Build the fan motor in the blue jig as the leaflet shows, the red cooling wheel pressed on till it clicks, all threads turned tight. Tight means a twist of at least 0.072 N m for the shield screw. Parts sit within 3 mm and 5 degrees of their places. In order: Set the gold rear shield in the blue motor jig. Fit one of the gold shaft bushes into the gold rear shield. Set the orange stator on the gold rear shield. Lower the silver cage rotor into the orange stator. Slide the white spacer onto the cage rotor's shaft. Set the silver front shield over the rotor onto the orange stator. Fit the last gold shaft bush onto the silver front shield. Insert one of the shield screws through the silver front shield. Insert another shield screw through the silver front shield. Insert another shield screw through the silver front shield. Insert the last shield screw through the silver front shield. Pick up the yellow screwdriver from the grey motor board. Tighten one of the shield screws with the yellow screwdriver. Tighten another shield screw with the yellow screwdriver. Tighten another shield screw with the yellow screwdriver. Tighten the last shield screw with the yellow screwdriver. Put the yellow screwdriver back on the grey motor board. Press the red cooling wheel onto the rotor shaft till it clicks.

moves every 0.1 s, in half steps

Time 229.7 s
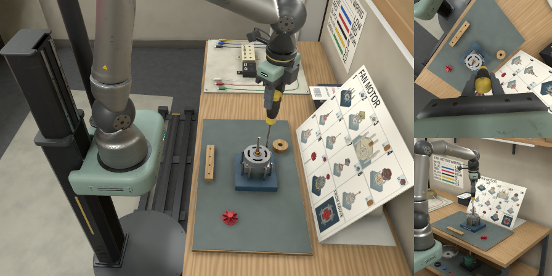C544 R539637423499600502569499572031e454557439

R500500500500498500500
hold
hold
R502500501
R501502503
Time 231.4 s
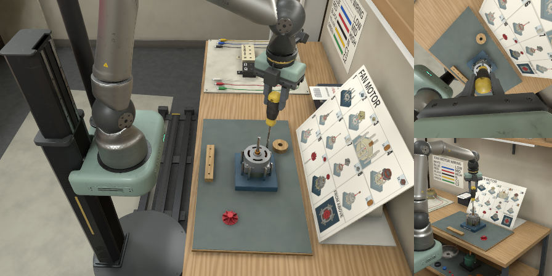C544 R540638423502600500573499431031e454558444

R501504496500610500500e508504524
R501504496500610500500
R501504498497612501500
R501504498498612499500e516514544
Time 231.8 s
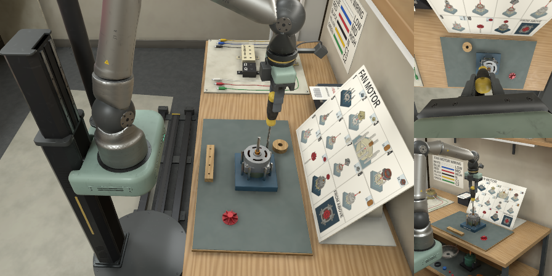C544 R541638423501600499508499400031e456559450

R499504497500610500500
R499504497498610499500
R499504497500610500500e526526563
R499504497497610501500
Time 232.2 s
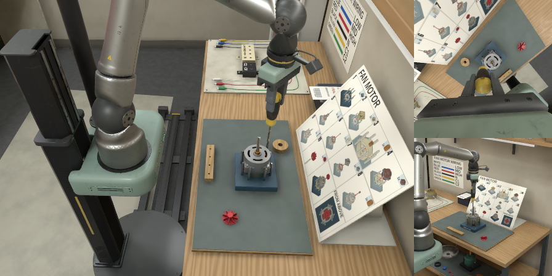C544 R540638422500600498424499435031e460563461

R498504499497610501500
R496504499498612499500
R496504501498612499500
R497504501497610501500e541552564
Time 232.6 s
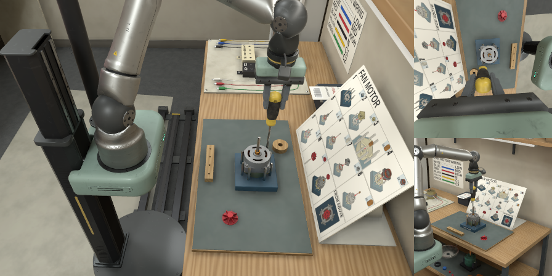C544 R540638422498600499401499514031e467571474

R497504501497610501500
R497504501497610501500
R497504501497610501500
R499504502497612501500
